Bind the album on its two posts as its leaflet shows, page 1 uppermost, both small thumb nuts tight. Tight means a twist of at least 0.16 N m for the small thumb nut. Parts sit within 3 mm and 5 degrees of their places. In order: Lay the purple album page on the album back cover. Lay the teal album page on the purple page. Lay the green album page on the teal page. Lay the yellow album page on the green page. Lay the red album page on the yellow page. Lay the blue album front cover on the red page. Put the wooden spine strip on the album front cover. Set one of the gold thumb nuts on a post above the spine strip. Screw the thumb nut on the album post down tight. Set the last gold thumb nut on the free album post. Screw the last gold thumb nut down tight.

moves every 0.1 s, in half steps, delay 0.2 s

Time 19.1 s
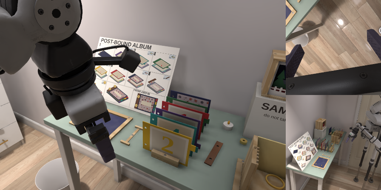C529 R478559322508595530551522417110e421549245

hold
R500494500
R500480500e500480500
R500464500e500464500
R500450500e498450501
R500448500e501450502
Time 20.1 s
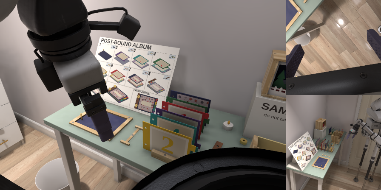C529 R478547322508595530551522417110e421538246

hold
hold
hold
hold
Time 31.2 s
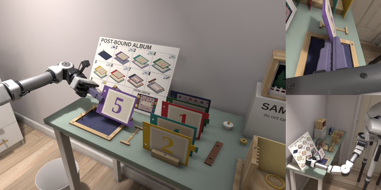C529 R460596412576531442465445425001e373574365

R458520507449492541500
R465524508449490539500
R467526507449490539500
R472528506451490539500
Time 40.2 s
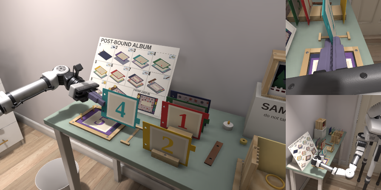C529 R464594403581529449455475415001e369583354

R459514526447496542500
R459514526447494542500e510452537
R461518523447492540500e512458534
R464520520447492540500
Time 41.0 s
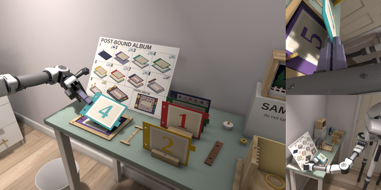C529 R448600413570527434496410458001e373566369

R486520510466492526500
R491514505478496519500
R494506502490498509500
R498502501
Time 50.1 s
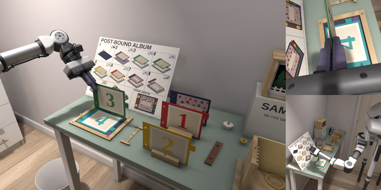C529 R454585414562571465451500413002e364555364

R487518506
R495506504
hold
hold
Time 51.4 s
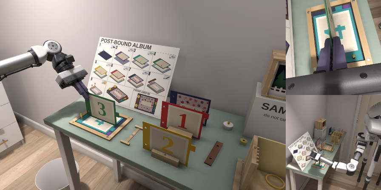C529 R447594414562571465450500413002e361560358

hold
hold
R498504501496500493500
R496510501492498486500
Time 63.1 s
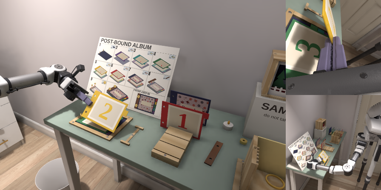C529 R450598407572530437479423439001e368565364

R481526522450490537500e531490531
R483526519453490534500
R487520512464492527500
R492514508478494519500
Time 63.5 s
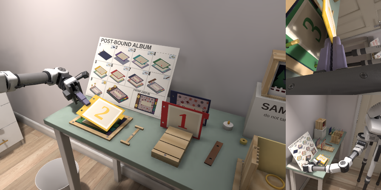C529 R446601412569526433502406466001e374561371

R495506504490498509500
hold
R500500500
hold
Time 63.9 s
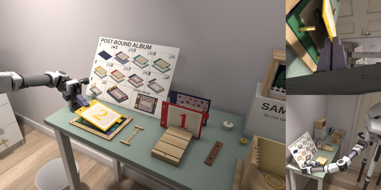C529 R444605415569523431520403488001e377561374

hold
R501504502
R501508502500498500500
R502510501
R502510501502500501528
R502506501502500501500
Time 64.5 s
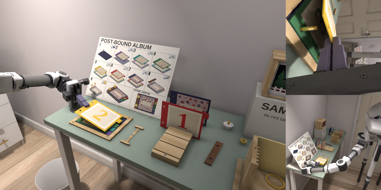C529 R444606415569523431520403488001e377562374

hold
hold
hold
hold
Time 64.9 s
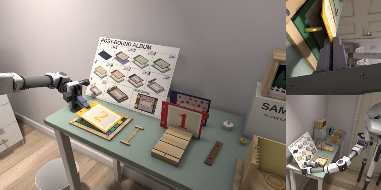C529 R444607415569524432521403488010e378562374

R498500501
R491500505
R484500509
R478500512
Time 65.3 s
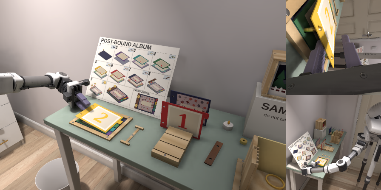C529 R444607415569524432521403488029e378562374

R478500512
R486500508
R497500503
R503500497
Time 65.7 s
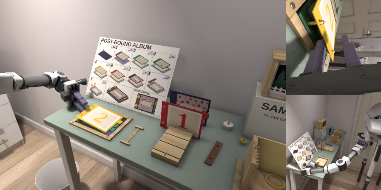C529 R440607417569524432521403488029e379562375

R507500496
R505500496
R502496499
R496488501
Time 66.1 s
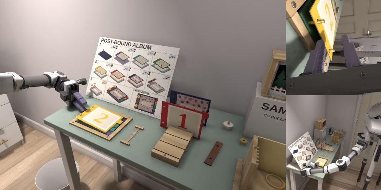C529 R440607417569524432521403488029e379562375

R495480504
R495484504
hold
hold
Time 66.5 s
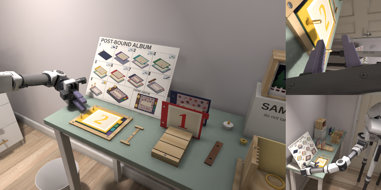C529 R440605418569524432521403488029e378561374

hold
R503478497511504489497
R510456493523506479500
R537448475540506470500e462484475
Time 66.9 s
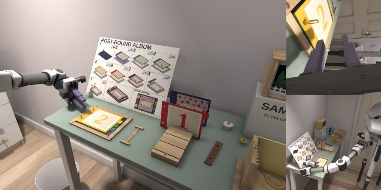C529 R440604418569524432521403487029e378561375

R567458457549506466500e454492463
R591468448554506462500
R603480453553506460500
R613492465553506460500
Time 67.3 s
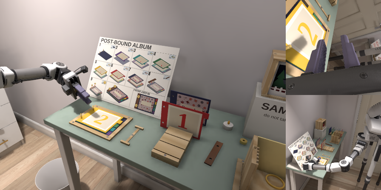C529 R449595412571528435499408460026e371558370

R622504475553506460500
R626510482553506460500e536556509
R629514485553508458500e546554514
R629516487553508458500
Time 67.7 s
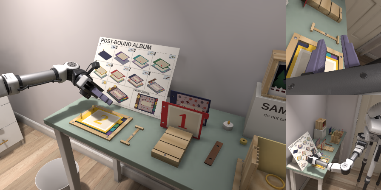C529 R472594405576531443474433430026e371566367

R631516486553506460500
R625516488551506461500
R615514489548506464500
R589512492536504473500
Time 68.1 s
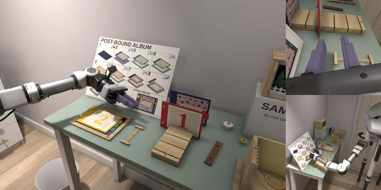C529 R497597402581529449456472415026e381577370

R559508494524502483500
R529504498
R510502499503500497500
hold
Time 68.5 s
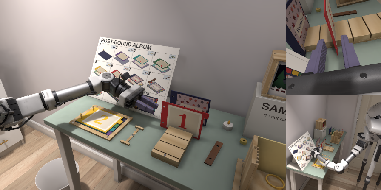C529 R513599401584526452450499413026e392585372

hold
R503502497
R509506495
R518510491
R525512487
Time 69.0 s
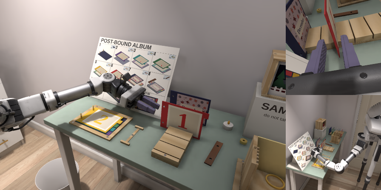C529 R514599400584526452451500413026e393585372

R529512484
R527512486
R522510490
R514508492500500500474
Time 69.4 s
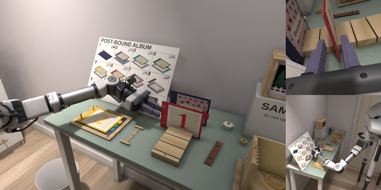C529 R519601398584526452451500413026e395587373

hold
hold
hold
hold
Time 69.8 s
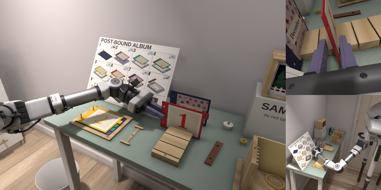C529 R521602396584526452450500413021e397587373

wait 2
R495496505
R490492509
R475482515
R463476523
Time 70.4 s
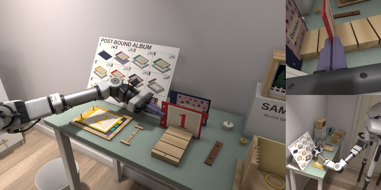C529 R521602397584526452450500413001e397587373

R441474535
R425476544e463478494
R405478555
R392480561
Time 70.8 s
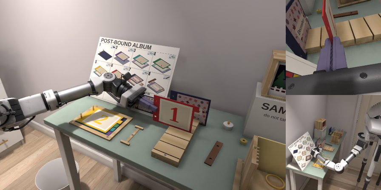C529 R512598402584526452450500413001e393585372

R389482562498500501500
R391486555495500504500
R400492542486498510500
R409498530476498519500
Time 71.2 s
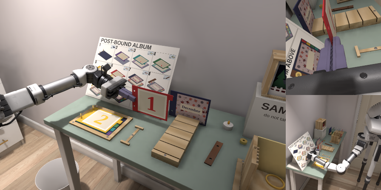C529 R491594414584526452451499413001e385581371

R421504514462498529500
R430510501454498536500e477454506
R433512492451496539500
R435512489449496541500
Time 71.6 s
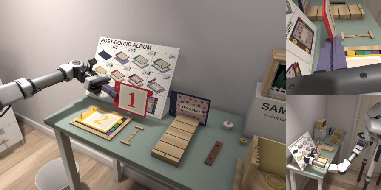C529 R473594419581529448454475415001e380575370

R437512490447496542500
R442514491447496542500
R445516490447494540500
R448518492447492540500
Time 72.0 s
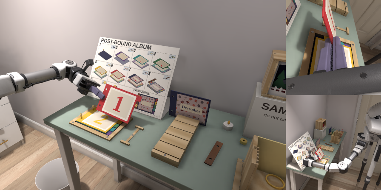C529 R460596417574530440470436430001e376567371

R455522494447492540500
R462524496449492539500
R468526498450490537500
R471524500453490534500
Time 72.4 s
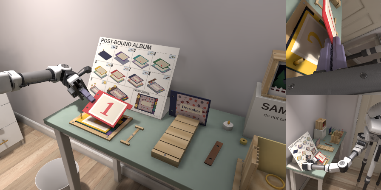C529 R450600415570527434495409458001e375563372

R479518500464492527500
R485512500476496517500e505492505
hold
R498500501497498503500
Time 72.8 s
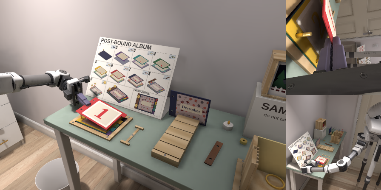C529 R445604415569522431517403486001e377562373

hold
hold
hold
R500506500
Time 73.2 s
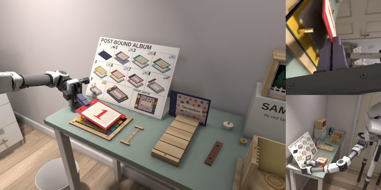C529 R444604415569522431520403489001e377561374

R498510501
R498514499502500501500
R498512499502500501531
hold
hold
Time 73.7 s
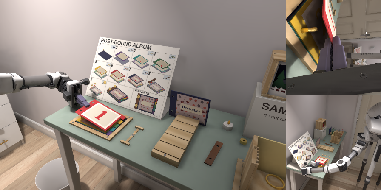C529 R444606415569522432520403489001e377562374

hold
hold
hold
R499500502
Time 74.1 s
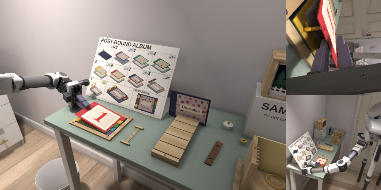C529 R444607415569523432520403488021e377562374

R493500506
R486500508
R478500512
R478500512
